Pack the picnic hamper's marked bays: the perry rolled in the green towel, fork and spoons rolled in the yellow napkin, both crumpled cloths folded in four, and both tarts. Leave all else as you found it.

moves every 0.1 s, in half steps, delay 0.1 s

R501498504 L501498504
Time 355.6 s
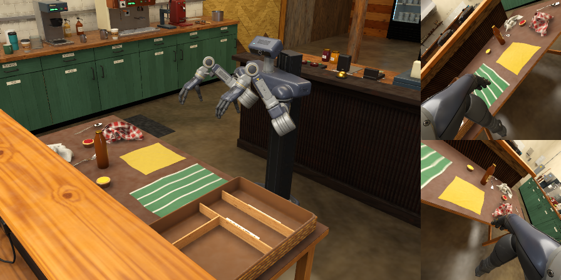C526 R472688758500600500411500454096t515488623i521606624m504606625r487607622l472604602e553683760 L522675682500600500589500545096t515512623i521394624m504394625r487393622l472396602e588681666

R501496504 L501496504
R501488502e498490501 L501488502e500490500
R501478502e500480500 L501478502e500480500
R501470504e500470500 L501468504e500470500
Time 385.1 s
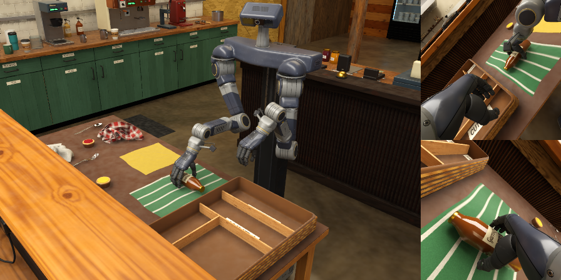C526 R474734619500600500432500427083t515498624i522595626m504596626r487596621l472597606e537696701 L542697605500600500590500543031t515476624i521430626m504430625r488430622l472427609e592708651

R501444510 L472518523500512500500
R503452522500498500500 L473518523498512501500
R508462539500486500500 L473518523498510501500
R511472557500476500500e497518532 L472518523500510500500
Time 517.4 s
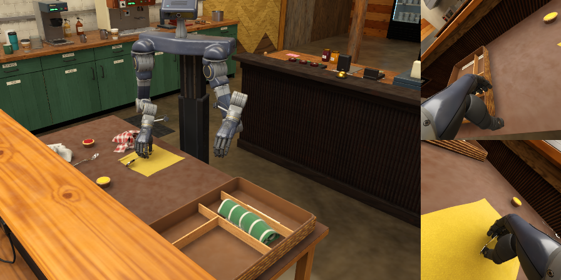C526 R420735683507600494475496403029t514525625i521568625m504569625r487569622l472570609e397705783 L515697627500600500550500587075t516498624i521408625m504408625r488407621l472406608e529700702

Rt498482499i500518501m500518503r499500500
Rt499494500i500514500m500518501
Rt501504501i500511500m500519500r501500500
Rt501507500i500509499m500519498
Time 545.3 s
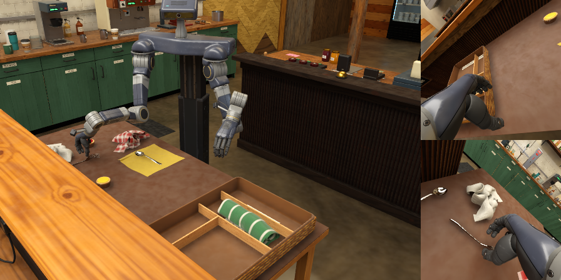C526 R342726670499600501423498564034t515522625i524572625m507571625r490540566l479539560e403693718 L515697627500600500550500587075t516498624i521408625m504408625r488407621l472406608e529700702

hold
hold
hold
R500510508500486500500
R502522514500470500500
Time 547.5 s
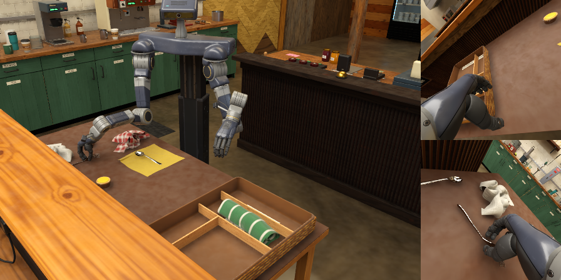C526 R342736673498600501409498541017t515531625i524563626m507564625r490540566l479539560e405701729 L515697627500600500550500587075t516498624i521408625m504408625r488407621l472406608e529700702

Rt500505500i500494500m500496500
Rt500505500i500494500m500496500
Rt500505500i500494500m500495501
Rt500505500i500494500m500495501
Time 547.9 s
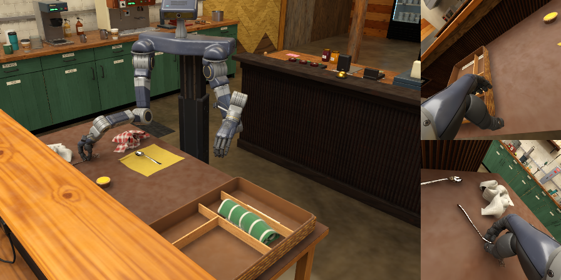C526 R342736673498600501409498541006t515537625i524556626m507559625r490540566l479539560e405701729 L515697627500600500550500587075t516498624i521408625m504408625r488407621l472406608e529700702

Rt500502500i500496500m500495500
Rt500503499i499497499m500498499
Rt501512496i498493497m499496497r500500499l500500498
Rt502520492i497490496m499493496r500500497l500500497
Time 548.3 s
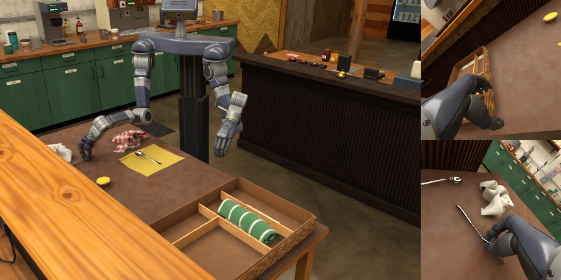C526 R342736673498600501409498541001t515538625i524553626m507554625r490540566l479539560e405701729 L515697627500600500550500587075t516498624i521408625m504408625r488407621l472406608e529700702

Rt503525490i497488495m499490495l501500497
Rr500500497l501500497
Rr500500497
Ri497487495r500500497l500500498
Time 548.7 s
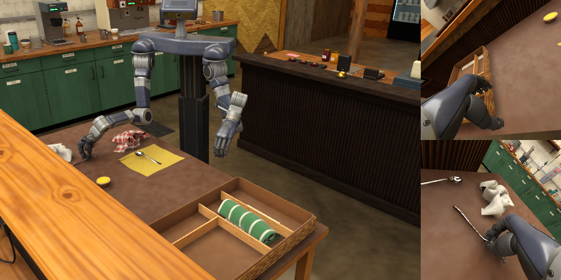C526 R342736673498600501409498541000t515540624i524553626m506554625r490540562l479539556e405701729 L515697627500600500550500587075t516498624i521408625m504408625r488407621l472406608e529700702

Rr500500497l500500498
hold
R499498502t503522490r500501497l500501498
R499492502
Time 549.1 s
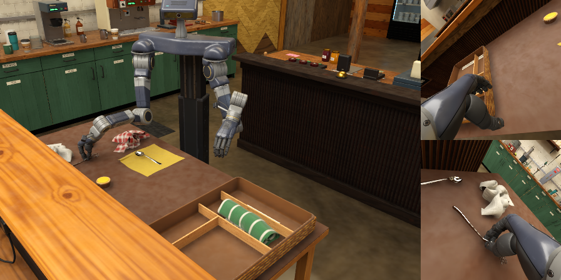C526 R342736673498600501409498541000t515540624i524553626m506554625r491540559l479539554e405701729 L515697627500600500550500587075t516498624i521408625m504408625r488407621l472406608e529700702

R501484502
R501480502r499501499l500501498
R501480502
R499482502
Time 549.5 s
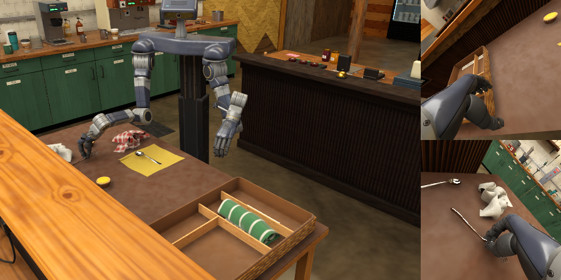C526 R342733673498600501409498541000t514540624i524552626m506554625r490541557l478541552e405700729 L515697627500600500550500587075t516498624i521408625m504408625r488407621l472406608e529700702

R499482502r500501499l500501499
R499480502
R501482502
R501488502
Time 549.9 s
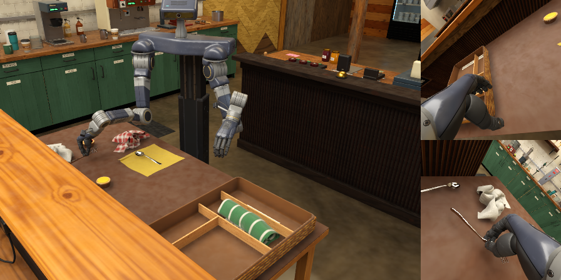C526 R342729673498600501409498541000t514540624i524552626m506554625r490542556l478542551e405700728 L515697627500600500550500587075t516498624i521408625m504408625r488407621l472406608e529700702

hold
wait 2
R501500504
R505498503499496498500
R509496503499492498500
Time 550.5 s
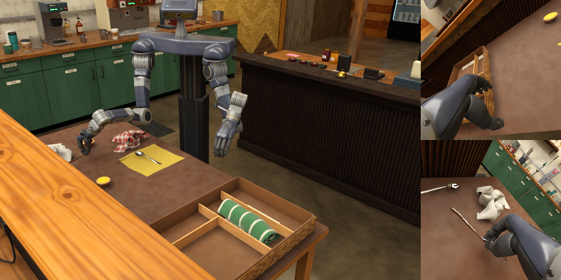C526 R342728673498600501409498541000t514540624i524552626m506554625r490542556l478542550e405700728 L515697627500600500550500587075t516498624i521408625m504408625r488407621l472406608e529700702

R514496506499490498500
R519496507501488496500
R523494508501484496500
R527492506500480494500t504522490i496487494m499490494r500501500
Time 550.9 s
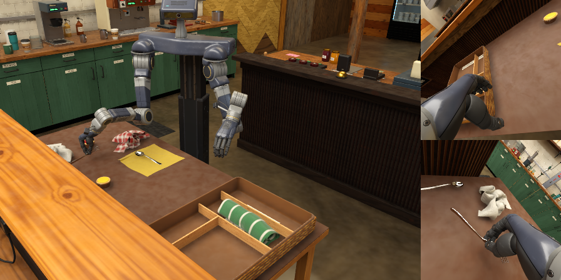C526 R346727674500600501406500534000t514540624i524552626m506554625r490542556l478542550e406701730 L515697627500600500550500587075t516498624i521408625m504408625r488407621l472406608e529700702

R530494508500480494500
R532494509500478492500
R536492510502474491500
R541490511502472491500
